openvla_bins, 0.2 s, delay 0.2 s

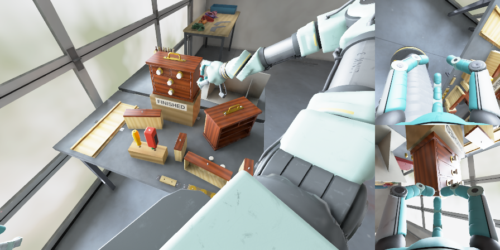R 68 -220 700, -49 -12 86, -84 -18 -51, 14, tips 0 -15 132, 13 8 133, -13 8 132. L -451 285 364, -7 42 90, -55 -77 32, 43, tips 0 30 147, 26 -15 147, -26 -15 147. Base. Head -40 47. Camera 1511, 0 -68 -73

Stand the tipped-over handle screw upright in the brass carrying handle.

141 136 126 138 155 103 26 128 128 128 128 128 128 128 128 128 128 128 128 128 128 128 77 128 128 128 128 128 128 128 128 128 128 128 128 128 128
